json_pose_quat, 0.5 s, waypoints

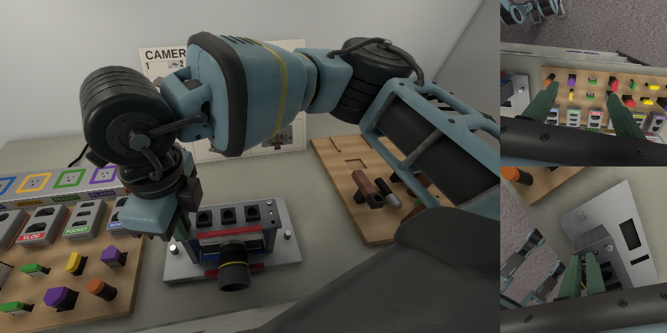R 396 -10 150, -1 1 -100, 83 -55 -2, 9. L 367 272 270, 0 0 -100, 42 91 0, 70. Base. Head -27 47. Camera 201 -36 466, 61 -31 -73, -45 -89 0
{"right": {"position": [0.396, -0.010, 0.150], "rotation": [0.007, -0.881, -0.473, 0.005], "gripper": 0.009}, "left": {"position": [0.367, 0.272, 0.270], "rotation": [0.001, -0.217, -0.976, -0.001], "gripper": 0.070}, "base": [0.000, 0.000, 0.000], "head": [-0.465, 0.812]}

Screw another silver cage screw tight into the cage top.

{"right": {"position": [0.395, -0.010, 0.148], "rotation": [0.004, -0.881, -0.472, 0.002], "gripper": 0.000}}
